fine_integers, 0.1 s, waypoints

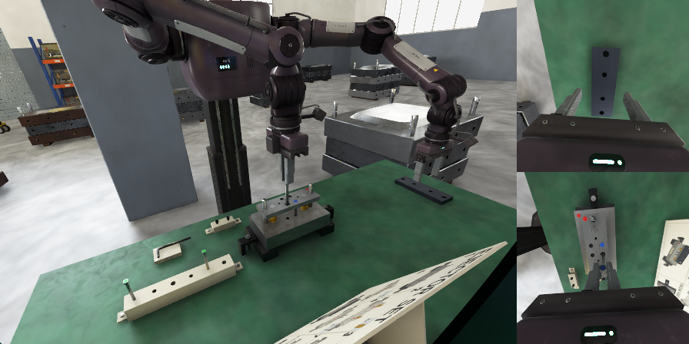R 456 -18 199, 0 0 -100, 100 0 0, 11. L 496 515 66, 0 0 -100, -5 -100 0, 78. Base. Camera 901 -290 481, -82 36 -45, 44 90 -7
45631,-1769,19853,22224,22195,39,1147,49616,51546,6580,31400,-828,4,7777,0,0,0

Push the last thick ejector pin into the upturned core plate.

45670,-1788,16401,22264,22205,-20,25,49567,51524,6587,31390,-869,-39,7776,3,-9,0
